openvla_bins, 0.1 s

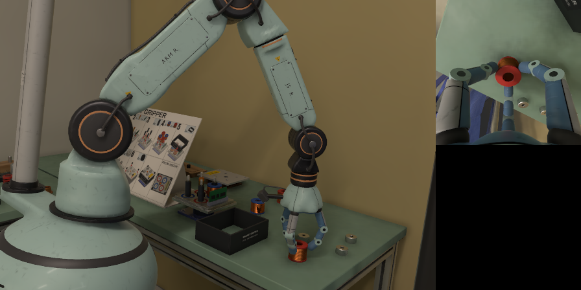R 190 234 997, -4 98 22, 54 -16 83, 42, tips 0 -28 147, 25 14 147, -26 15 147. Base. Camera 472, 5 -98 -22

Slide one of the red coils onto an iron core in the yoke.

128 128 128 128 128 128 43 128 129 128 127 127 128 130 127 128 128 128 128
